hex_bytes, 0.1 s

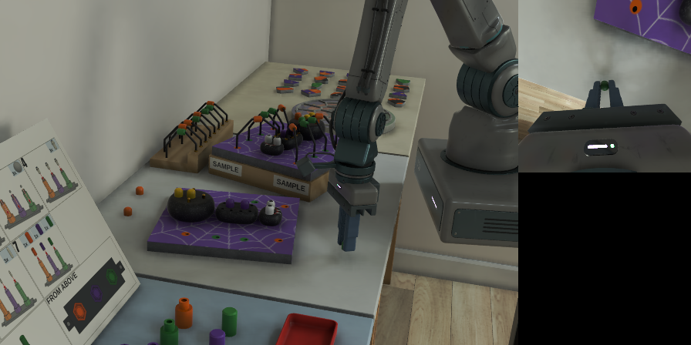R 183 586 1186, 0 100 0, -27 0 96, 15. Base. Camera 1419, 2 36 93, 100 -5 0

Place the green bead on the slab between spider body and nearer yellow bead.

8BD89777A800800800FFF800800800
